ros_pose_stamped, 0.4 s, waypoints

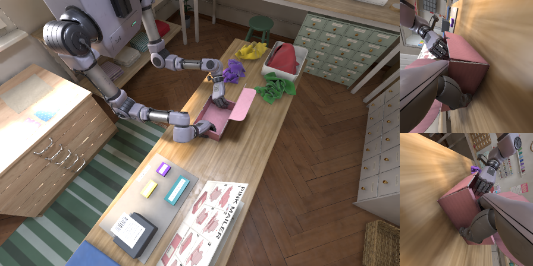R 501 -141 826, 46 11 -88, 0 99 12, 12, tips 16 35 123, 22 63 124, 5 60 124, -12 60 121, -31 61 109. L 525 83 819, 62 -8 -78, 11 99 -1, 4, tips 13 -38 123, 21 -57 123, 5 -57 125, -12 -58 121, -30 -57 109. Base. Camera 643 -594 1669, -19 46 -87, 94 35 -2
right_pose: {position: {x: 0.5013, y: -0.1407, z: 0.8258}, orientation: {x: 0.016, y: 0.969, z: 0.059, w: 0.238}}
right_gripper: {position: 0.0116}
right_thumb: {thumb_x: 0.0156, thumb_y: 0.0354, thumb_z: 0.1234}
right_index: {index_x: 0.0220, index_y: 0.0634, index_z: 0.1240}
right_middle: {middle_x: 0.0050, middle_y: 0.0605, middle_z: 0.1240}
right_ring: {ring_x: -0.0120, ring_y: 0.0605, ring_z: 0.1206}
right_little: {little_x: -0.0310, little_y: 0.0610, little_z: 0.1092}
left_pose: {position: {x: 0.5252, y: 0.0833, z: 0.8191}, orientation: {x: 0.049, y: 0.943, z: -0.023, w: 0.329}}
left_gripper: {position: 0.0038}
left_thumb: {thumb_x: 0.0134, thumb_y: -0.0383, thumb_z: 0.1230}
left_index: {index_x: 0.0213, index_y: -0.0568, index_z: 0.1234}
left_middle: {middle_x: 0.0050, middle_y: -0.0574, middle_z: 0.1248}
left_ring: {ring_x: -0.0117, ring_y: -0.0577, ring_z: 0.1208}
left_little: {little_x: -0.0302, little_y: -0.0572, little_z: 0.1092}
base: {forward: 0.0000, left: 0.0000, turn_left: 0.000}

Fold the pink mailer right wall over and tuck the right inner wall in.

right_pose: {position: {x: 0.4992, y: -0.1394, z: 0.8242}, orientation: {x: 0.004, y: 0.981, z: 0.035, w: 0.190}}
right_thumb: {thumb_x: 0.0157, thumb_y: 0.0362, thumb_z: 0.1231}
right_index: {index_x: 0.0218, index_y: 0.0648, index_z: 0.1241}
right_middle: {middle_x: 0.0050, middle_y: 0.0608, middle_z: 0.1239}
right_ring: {ring_x: -0.0120, ring_y: 0.0601, ring_z: 0.1215}
right_little: {little_x: -0.0311, little_y: 0.0607, little_z: 0.1095}
left_pose: {position: {x: 0.5240, y: 0.0832, z: 0.8151}, orientation: {x: 0.046, y: 0.943, z: -0.030, w: 0.328}}
left_gripper: {position: 0.0008}
left_thumb: {thumb_x: 0.0181, thumb_y: -0.0623, thumb_z: 0.1120}
left_index: {index_x: 0.0204, index_y: -0.0473, index_z: 0.1196}
left_middle: {middle_x: 0.0050, middle_y: -0.0511, middle_z: 0.1216}
left_ring: {ring_x: -0.0117, ring_y: -0.0536, ring_z: 0.1189}
left_little: {little_x: -0.0272, little_y: -0.0552, little_z: 0.1085}
base: {forward: 0.0000, left: 0.0001, turn_left: 0.000}
